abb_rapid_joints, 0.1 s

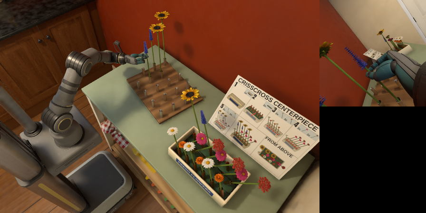R joints -9 43 21 93 71 -96 35, 602 29 213, 94 -35 -1, -34 -93 13, 0, tips 13 30 104, 14 46 106, 6 37 61. Torso joints 540. Base. Camera 44 -695 1017, 39 43 -81, 74 -68 -1
MoveAbsJ [-9.4,42.7,20.8,92.5,71.4,-96.4,35.4], vmax, fine, tool0;
g_MoveTo 0.0;
Set_thumb [12.7,30.4,104.4];
Set_index [13.6,46.0,105.6];
Set_middle [5.5,36.7,61.4];
Set_torso [539.9];
Set_base [0.0,0.0,0.0];

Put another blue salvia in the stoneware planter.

MoveAbsJ [-9.5,41.5,21.0,92.3,71.7,-96.2,34.0], vmax, fine, tool0;
Set_thumb [12.7,33.3,103.6];
Set_index [14.5,40.7,104.2];
Set_middle [5.5,36.6,58.6];
Set_base [0.0,0.2,0.0];
